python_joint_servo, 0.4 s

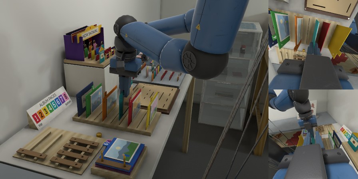R joints 5 27 46 75 -108 -113, 506 -47 222, -28 95 -15, 96 29 2, 18. L joints -22 4 94 0 -95 -53, 450 68 120, 5 -2 -100, -96 -26 -5, 4. Torso joints 830. Base. Camera -44 731 509, 51 -75 -42, -82 -57 0
right.servo_j([0.088, 0.464, 0.805, 1.305, -1.876, -1.964])
right.gripper.move(0.018)
left.servo_j([-0.386, 0.075, 1.640, -0.007, -1.657, -0.921])
left.gripper.move(0.004)
torso.move(0.830)
base.move(0.000, 0.000, 0.000)

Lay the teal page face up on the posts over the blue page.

right.servo_j([0.087, 0.468, 0.798, 1.303, -1.875, -1.967])
left.servo_j([-0.233, 0.014, 1.842, 0.203, -1.691, -1.026])
left.gripper.move(0.000)
